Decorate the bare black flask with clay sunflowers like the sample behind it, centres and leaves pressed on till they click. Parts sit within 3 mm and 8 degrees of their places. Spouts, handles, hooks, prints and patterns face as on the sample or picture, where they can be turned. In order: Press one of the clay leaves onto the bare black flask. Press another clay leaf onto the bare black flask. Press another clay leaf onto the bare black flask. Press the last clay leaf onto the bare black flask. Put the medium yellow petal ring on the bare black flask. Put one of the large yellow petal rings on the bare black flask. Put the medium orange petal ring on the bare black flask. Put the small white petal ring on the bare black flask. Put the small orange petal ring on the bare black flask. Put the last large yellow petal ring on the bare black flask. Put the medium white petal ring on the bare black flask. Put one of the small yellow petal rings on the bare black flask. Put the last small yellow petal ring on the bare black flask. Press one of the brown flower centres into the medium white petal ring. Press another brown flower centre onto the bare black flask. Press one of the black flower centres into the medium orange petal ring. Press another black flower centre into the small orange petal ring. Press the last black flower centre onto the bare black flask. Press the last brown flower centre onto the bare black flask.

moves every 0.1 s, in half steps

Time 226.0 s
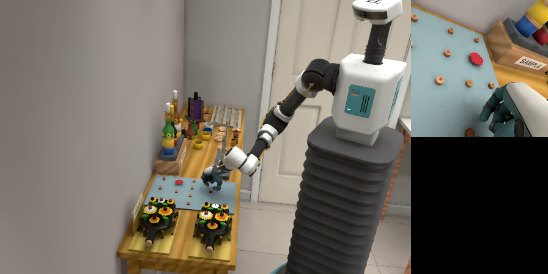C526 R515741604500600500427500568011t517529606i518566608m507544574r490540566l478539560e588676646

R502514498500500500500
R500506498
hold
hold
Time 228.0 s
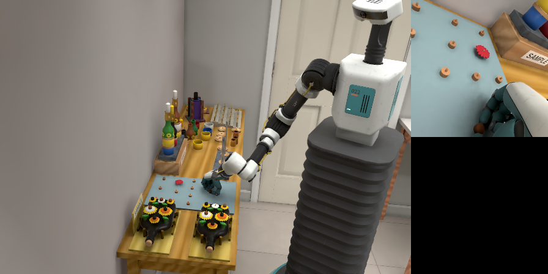C526 R515747604500600500427500568005t517533606i518561607m507544574r490540566l478539560e590678643

Ri500496501
Ri500496501
Rt500497500i500499500
Rt500500498i500499498m500500499r500500499l501500499
Rt501503498i501498498m500500497r500500497l501500497
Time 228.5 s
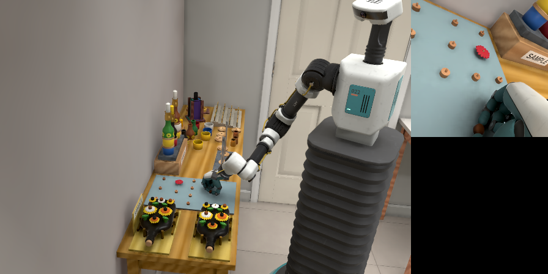C526 R515747604500600500427500568005t517532606i518560607m507544574r490540566l478539559e590678643

hold
Ri501496499m500500497r500500497
Rt500503499m500500497r500500497l501500498
Rm500500497l501501498
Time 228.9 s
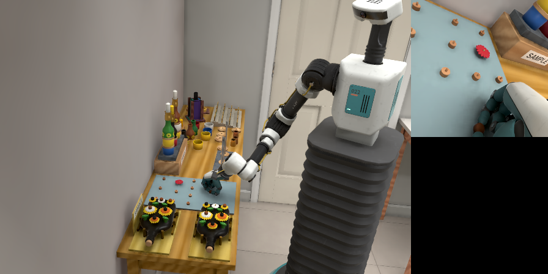C526 R515747604500600500427500568003t518534606i519559607m507544570r490540562l479539556e590678643

R500490498i500496499m500500497r500500497l500500498
R502482496t500503499m500500497r500501497l500500498
R500472492i501495498m500500497l500500498
R502464484t500504499i501495498m500500497r500501497l500501498
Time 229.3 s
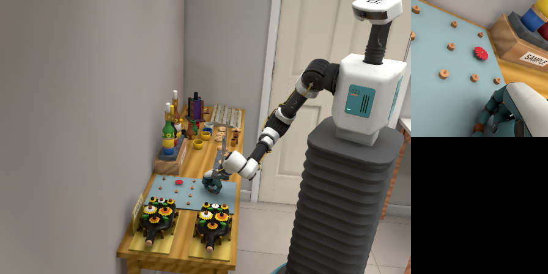C526 R515744604500600500427500568003t518534606i518558607m507544566r490541559l479540554e589678643

R500452472
R503444456m500501498r500501498l500501498
R503438440
R507438426
